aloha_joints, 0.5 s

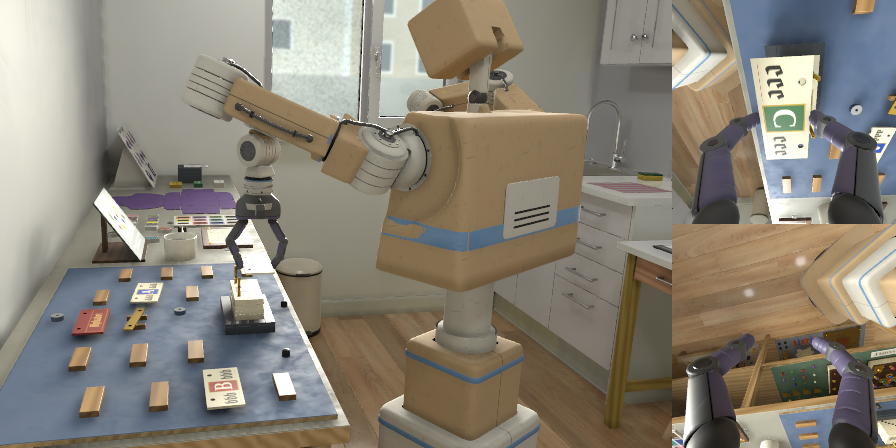R joints 121 34 -117 110 -73 20 28, 377 -261 151, 0 0 -100, -71 70 0, 68, tips 0 -43 146, 0 42 147. L joints 124 44 -121 125 -71 15 46, 331 298 135, 0 0 -100, 51 86 0, 53, tips 0 36 146, 0 -34 146. Torso joints 490. Base. Camera -708 1072 518, 70 -68 -22, -69 -73 3
[2.167, 0.772, -2.107, 2.178, -1.246, 0.255, 0.802, 0.42, 0.000, 0.036, 0.146, 0.000, -0.034, 0.146, 2.116, 0.593, -2.041, 1.927, -1.272, 0.344, 0.489, 0.54, 0.000, -0.043, 0.146, 0.000, 0.042, 0.147, 0.490, 0.000, 0.000, 0.000]

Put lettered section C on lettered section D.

[2.139, 0.799, -2.136, 2.115, -1.244, 0.230, 0.719, 0.31, 0.000, 0.029, 0.145, 0.000, -0.024, 0.145, 2.116, 0.593, -2.041, 1.926, -1.272, 0.344, 0.489, 0.55, 0.000, -0.044, 0.146, 0.000, 0.043, 0.147, 0.490, 0.000, 0.000, 0.000]
